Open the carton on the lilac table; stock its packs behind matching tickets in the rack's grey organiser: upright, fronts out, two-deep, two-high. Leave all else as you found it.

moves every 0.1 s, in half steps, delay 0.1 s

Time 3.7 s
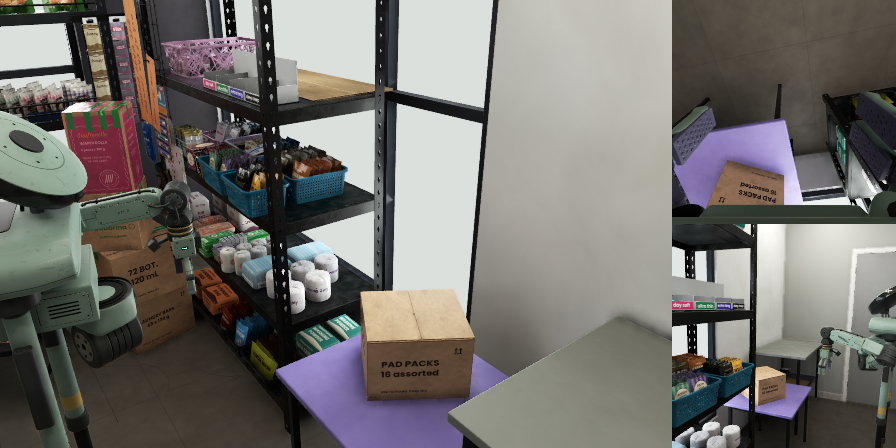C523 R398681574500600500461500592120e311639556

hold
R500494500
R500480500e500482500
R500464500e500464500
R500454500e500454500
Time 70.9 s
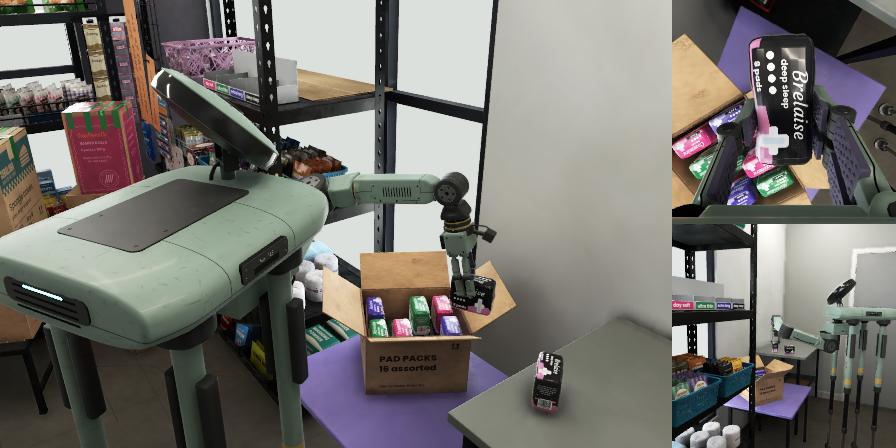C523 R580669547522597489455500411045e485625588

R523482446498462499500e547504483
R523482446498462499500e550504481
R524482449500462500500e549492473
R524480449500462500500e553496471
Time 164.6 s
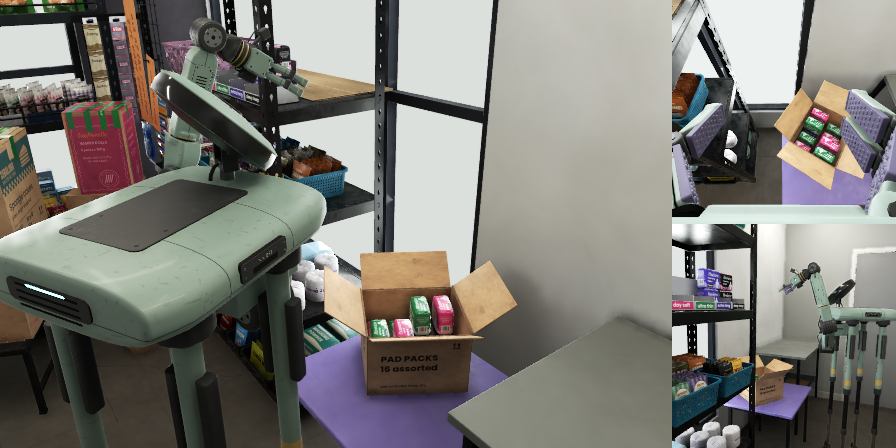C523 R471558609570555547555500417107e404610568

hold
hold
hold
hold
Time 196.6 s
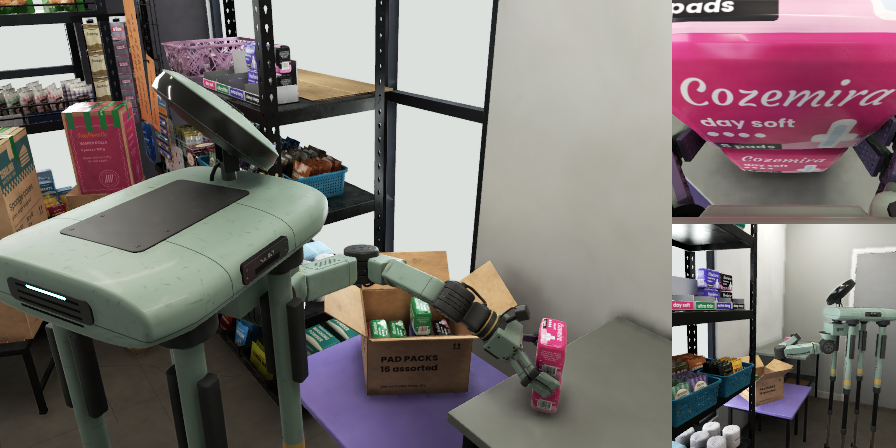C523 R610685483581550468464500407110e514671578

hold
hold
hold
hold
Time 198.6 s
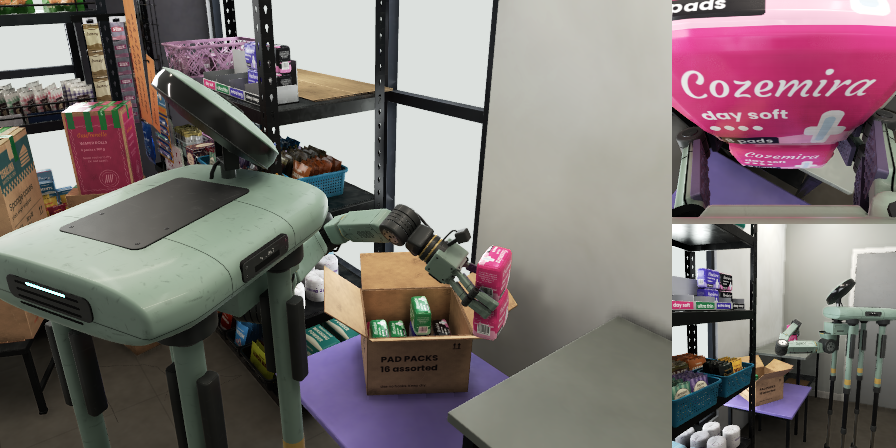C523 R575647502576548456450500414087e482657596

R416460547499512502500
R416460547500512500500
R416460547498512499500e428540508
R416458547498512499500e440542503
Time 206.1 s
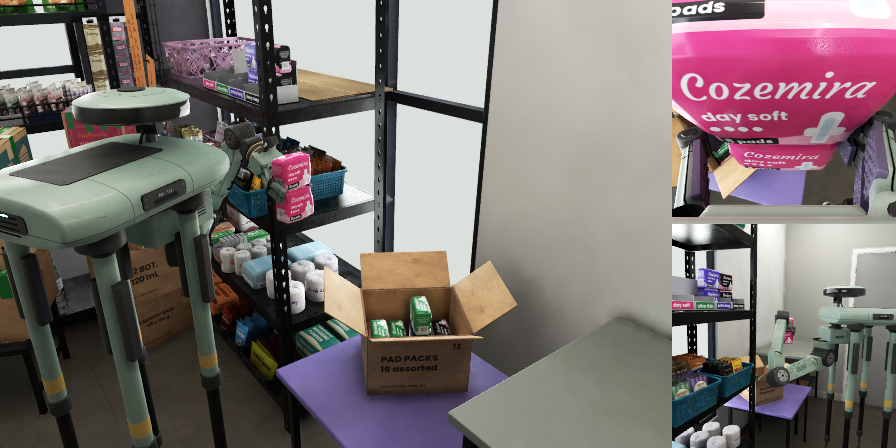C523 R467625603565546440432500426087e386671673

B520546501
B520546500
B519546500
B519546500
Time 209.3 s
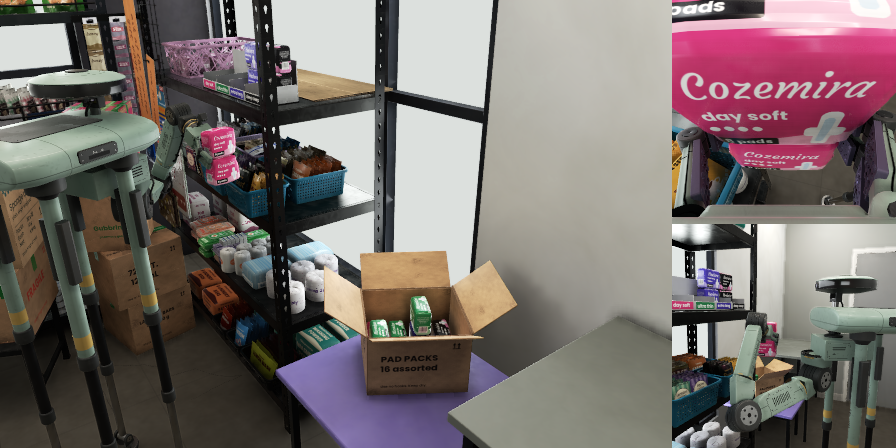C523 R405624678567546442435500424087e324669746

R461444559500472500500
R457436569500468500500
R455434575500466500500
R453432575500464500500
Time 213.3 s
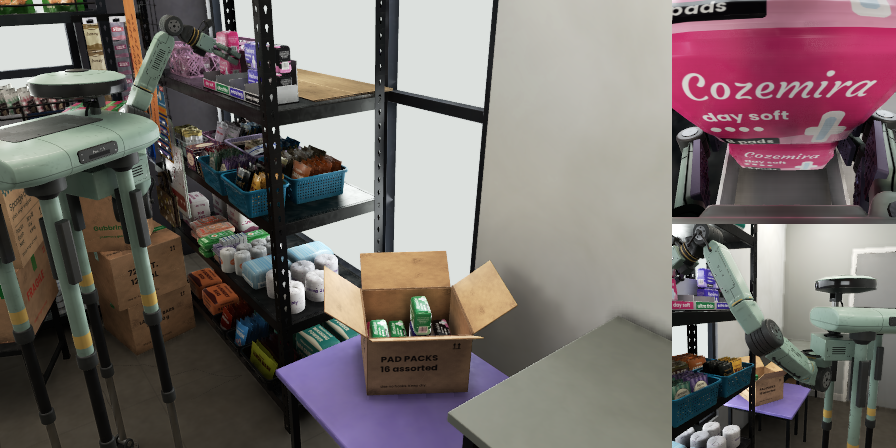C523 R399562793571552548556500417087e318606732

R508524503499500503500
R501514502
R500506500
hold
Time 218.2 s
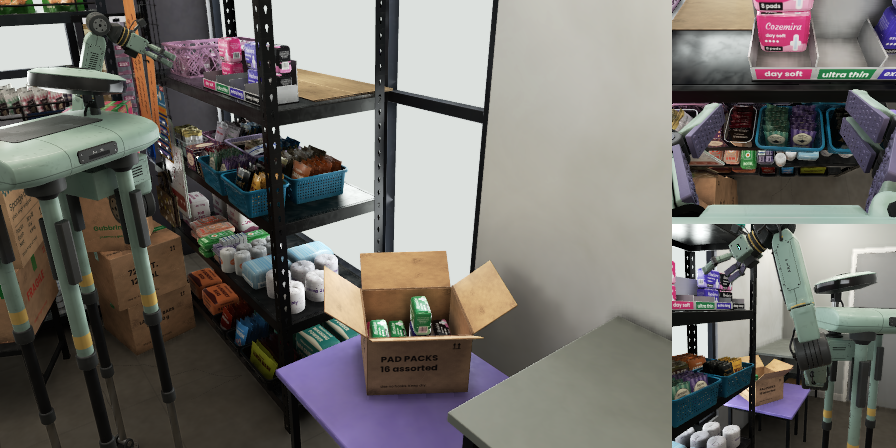C523 R348558758570553547556500417107e282611716

E406596
E439562
hold
hold
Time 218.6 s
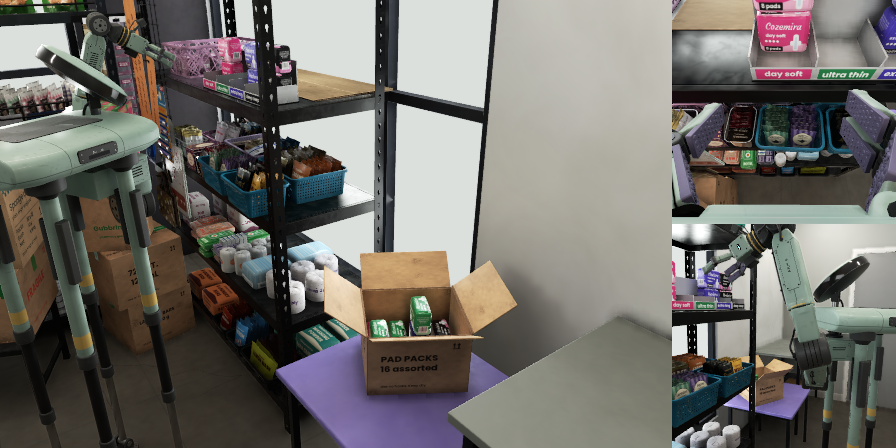C523 R348558758570553547556500417107e282611716

hold
hold
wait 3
B500499500
B499497500
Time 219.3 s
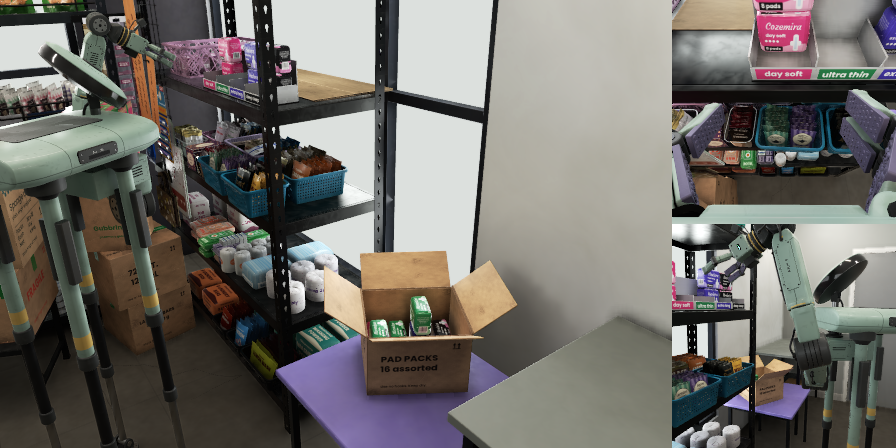C523 R348558758570553547556500417107e282611716

B497494500
B496491500
B495488500
B494486500
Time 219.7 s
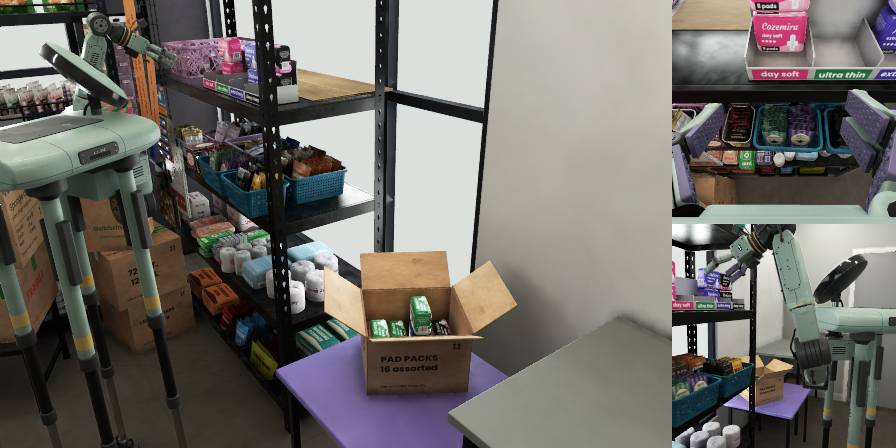C523 R350558756570553547556500417107e284611713

B493484500
B492481500
B491478500
B490476499
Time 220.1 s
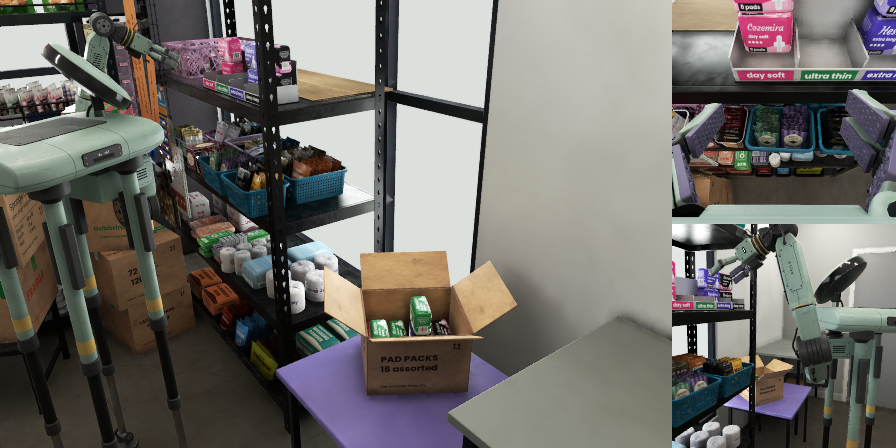C523 R355558750570553547556500417107e290611706

B489475499
B488472500
B487470500
B486468500
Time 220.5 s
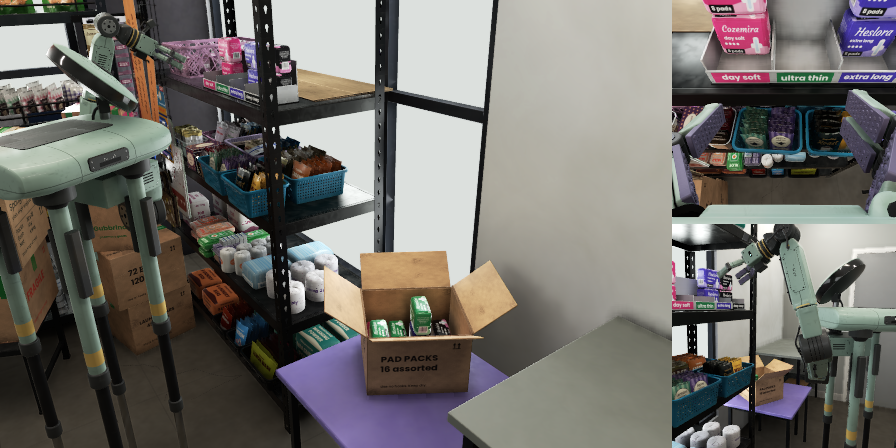C523 R362558742570553547556500417107e296611699

B485466500
B484464500
B484463499
B483460499
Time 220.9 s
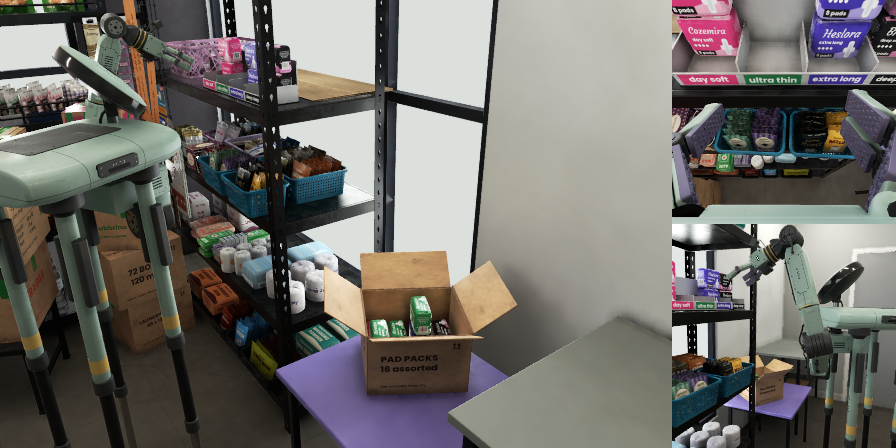C523 R372558729570553547556500417107e306611687

B483460500
B482458500
B482458500
B481455500
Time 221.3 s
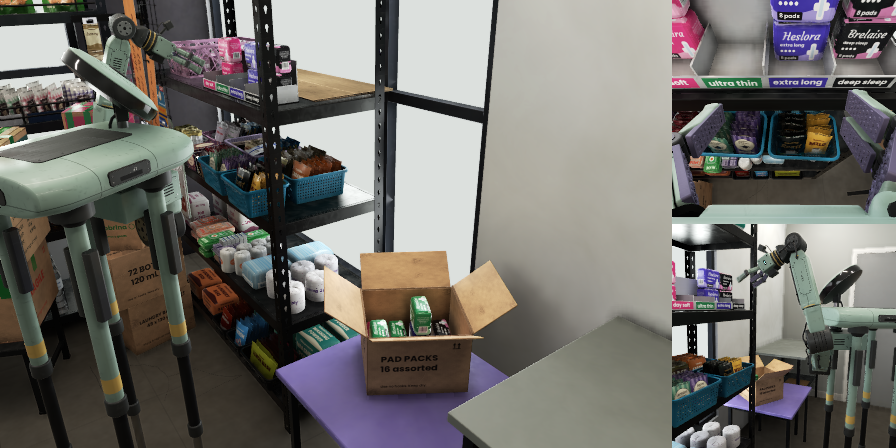C523 R384558715570553547556500417107e318611673

B481454500
B481454499
B480454499
B480453500
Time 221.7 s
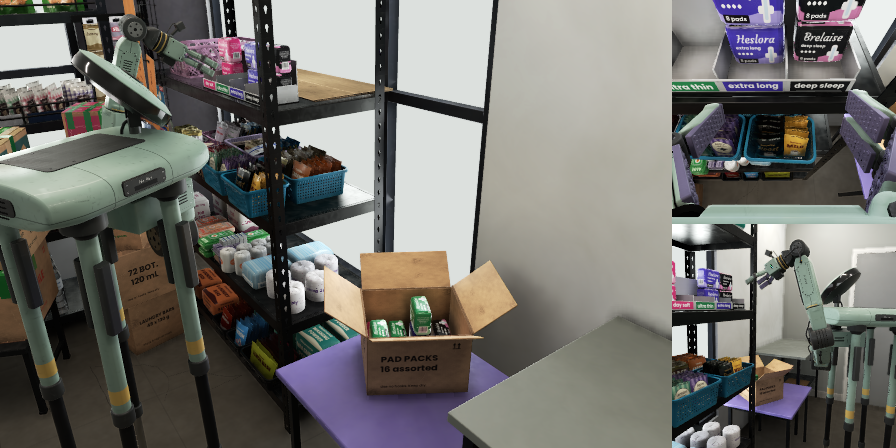C523 R398558699570553547556500417107e331611657

B480453500
B480454500
B480455499
B480455499
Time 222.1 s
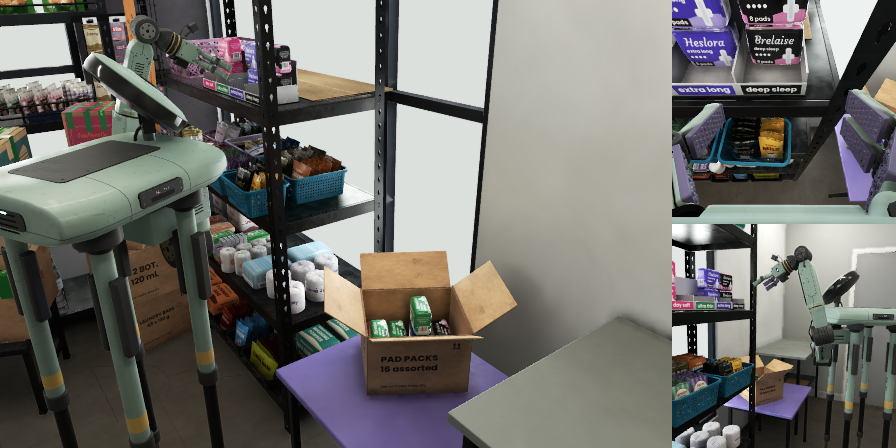C523 R412558682570553547555500417107e346611639

B480453500
B480453500
B481455500
B481456499
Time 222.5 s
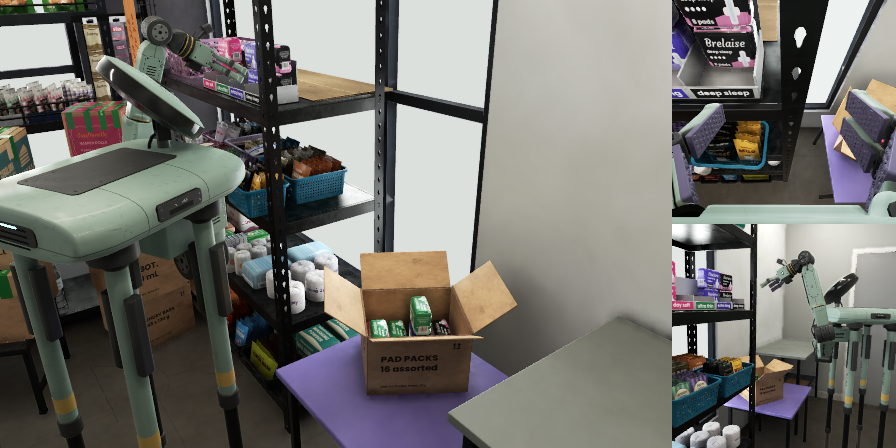C523 R427558663570553547555500417107e363611619

B482457499
B482458500
B483460500
B483461500
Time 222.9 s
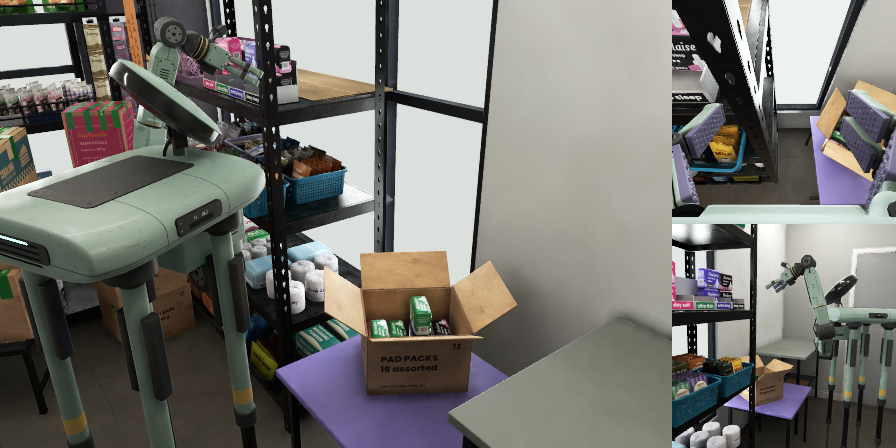C523 R439558649570553547555500417107e372611607

B484462499
B485464500
B485465500
B486468500
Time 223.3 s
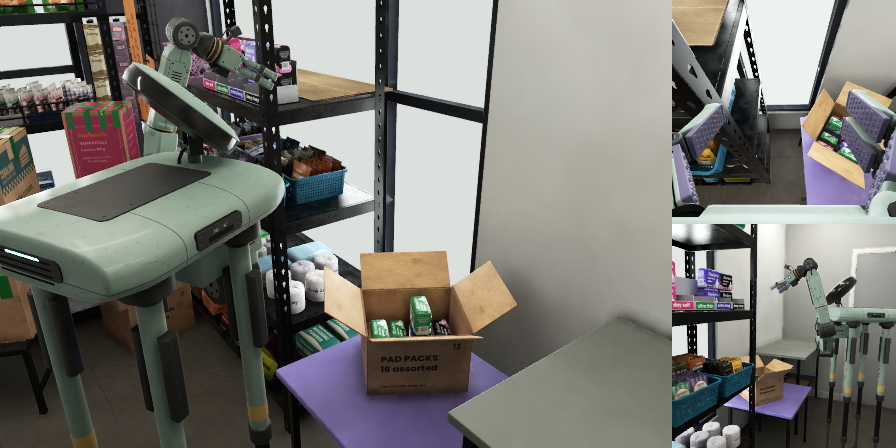C523 R451558634571553547555500417107e386611590

B487470499
B488472500
B489473500
B490476500
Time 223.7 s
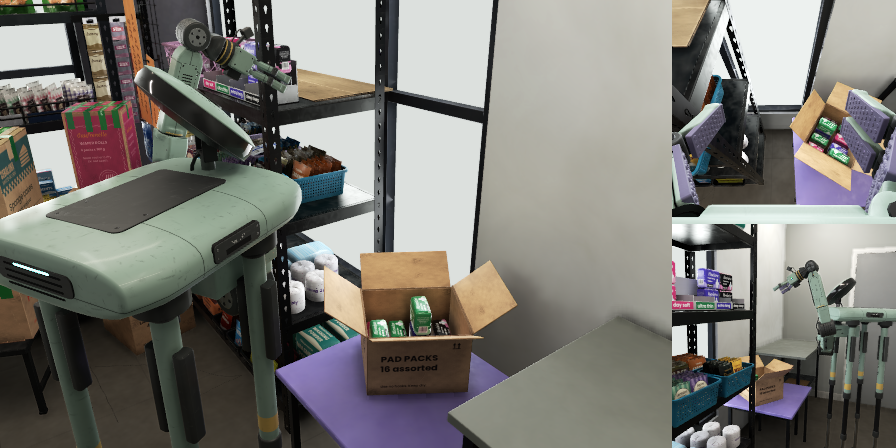C523 R459558624571553547555500417107e393611582

B490478500
B491480500
B492482500
R500500500 B494485499
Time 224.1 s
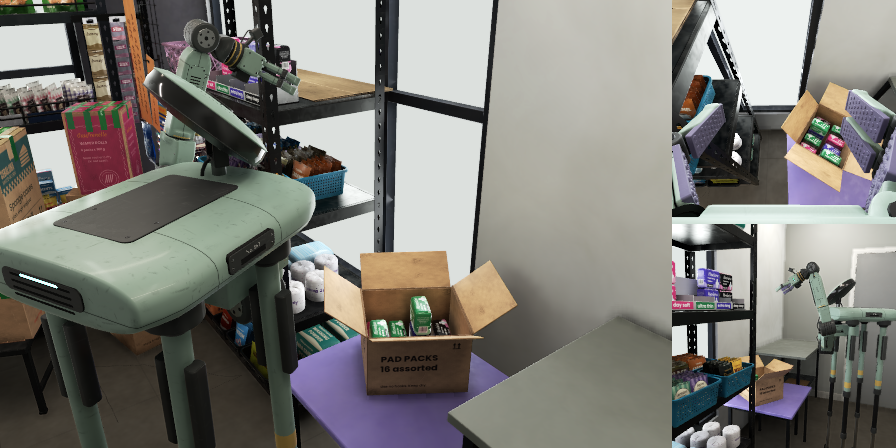C523 R466558615571553547555500417107e401611573

B495488499
B496491500
B497493501
hold
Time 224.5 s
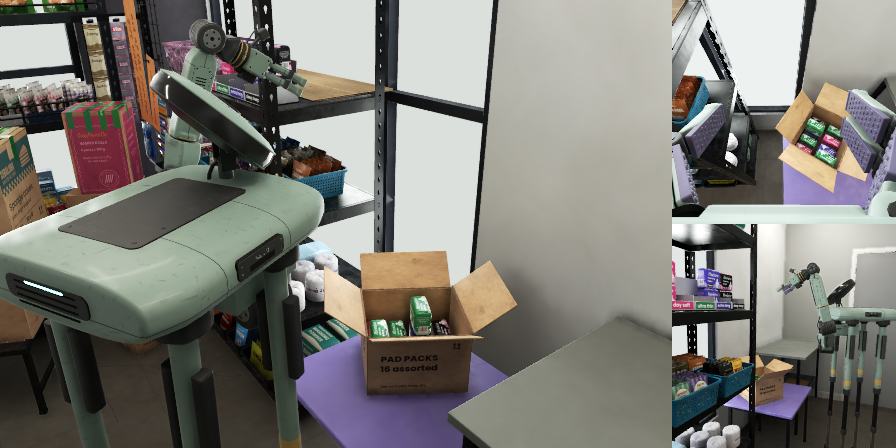C523 R470558611571553547555500417107e404611569

B499499500
hold
hold
hold
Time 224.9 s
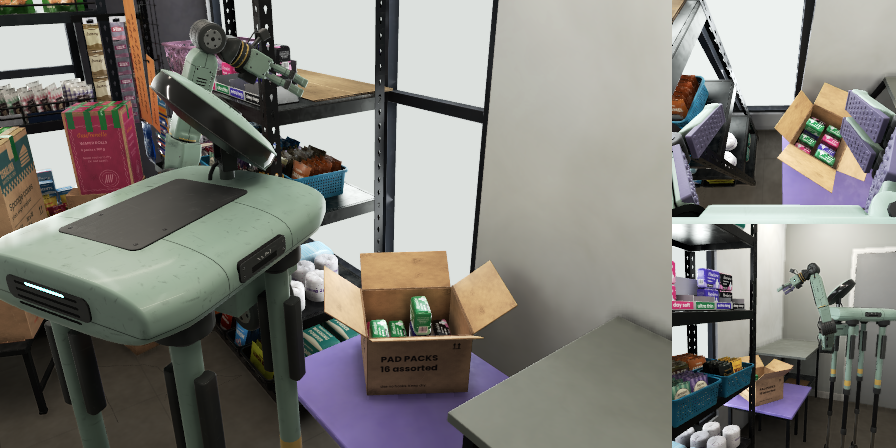C523 R470558611571553547555500417107e404611569

hold
hold
R501502498500502500460
R509518496501508503460
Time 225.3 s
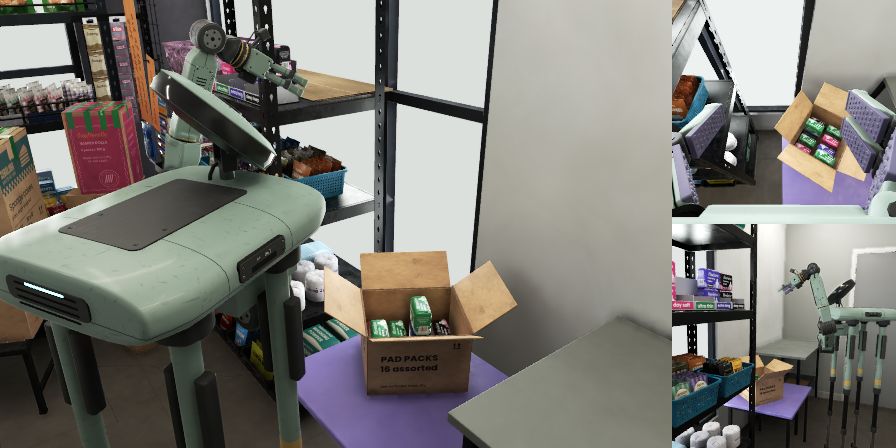C523 R470558610571553546555500416107e404612569

R517538493503518508460
R524556492504526513460e491530513
R530564489504532513460e491532513
R531568487503534515500e493534514
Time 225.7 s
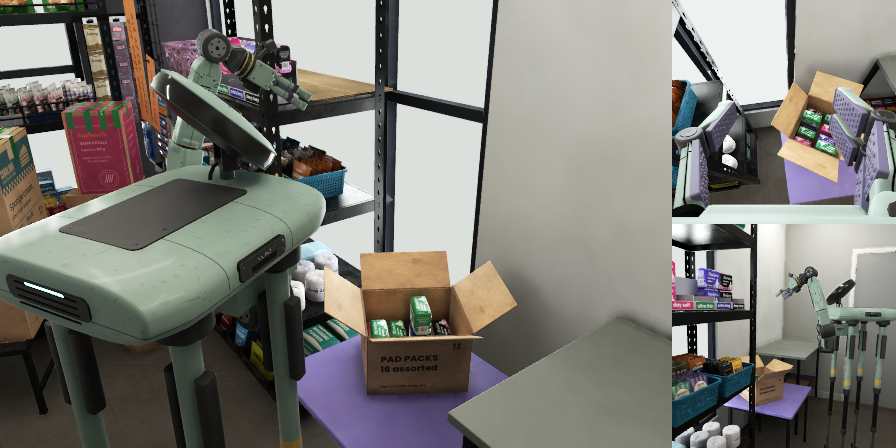C523 R475568608573558535539506408079e402618572

R531572487503534515500e493530510
R531570487503534515500e499530515
R530570486503534515500e498528513
R531570487503534515500e497522510
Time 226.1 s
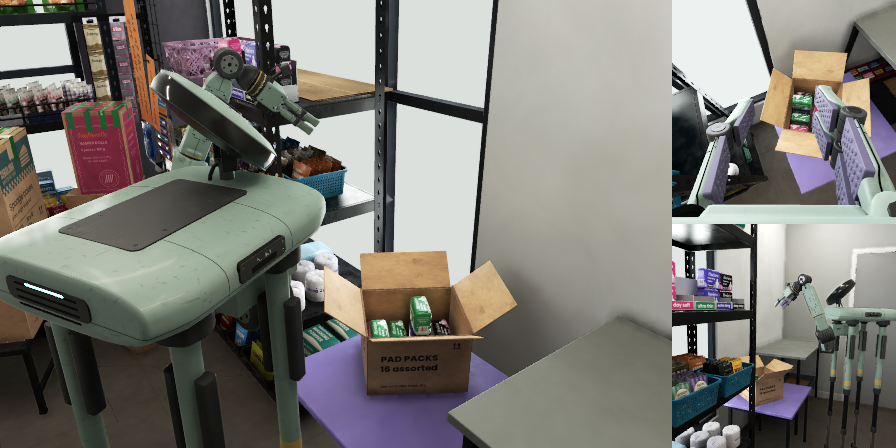C523 R481582606574564521517512402057e402623574

R531570487503534515500e496518504
R531570487503536515500e499516506
R529568488504534513500e505518512
R530570486505534516500e506512510
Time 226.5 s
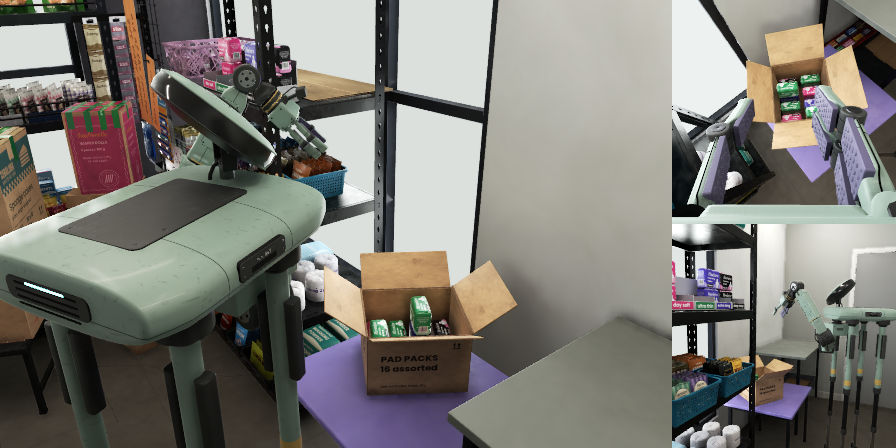C523 R488597603569572505491515402057e401627576

R530570486505534516500e508510511
R530570486503534515500e517516520
R530570489503534515500e516512517
R530570489503534515500e514504512
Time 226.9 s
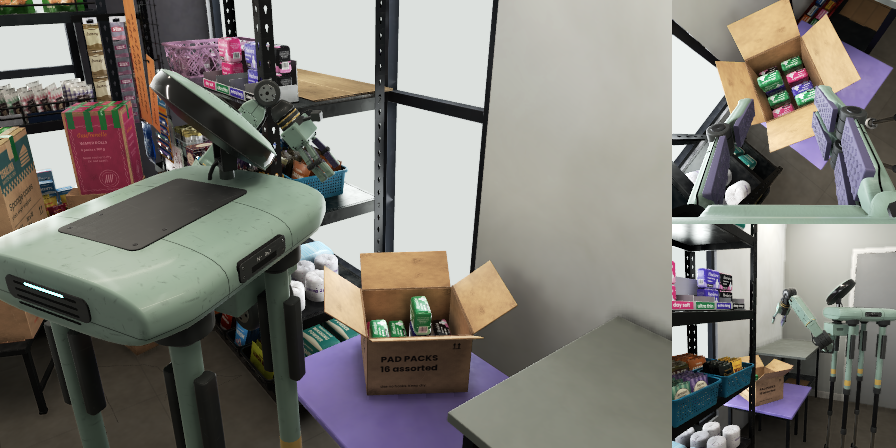C523 R494612600560579491465516408057e403631579

R530570486506534514500e516502513
R529568488506534514500e517496511
R528566489503532515500e521494513
R530570489503534515500e529504522
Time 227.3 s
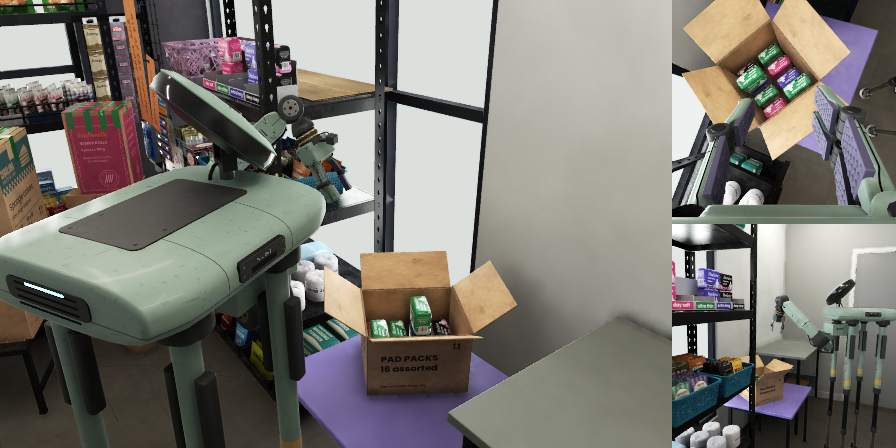C523 R501627598547586480441514421057e406631581

R530570489504534513500e529500519
R529568488506532514500e527492514
R527568487505532516500e534494517
R529568488503534515500e543508526
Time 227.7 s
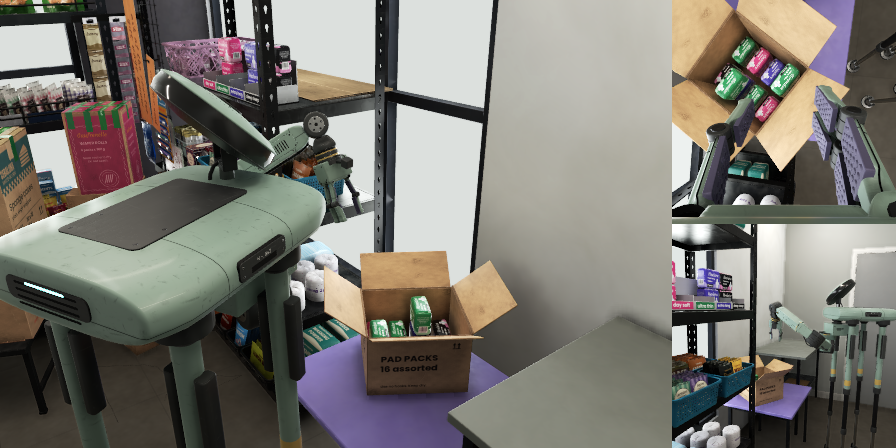C523 R507642595532591473422509438057e412631585

R530568490504534513500e541498521
R530570489506534514500e540484514
R529568488506532514500e544490515
R529568488506532514500
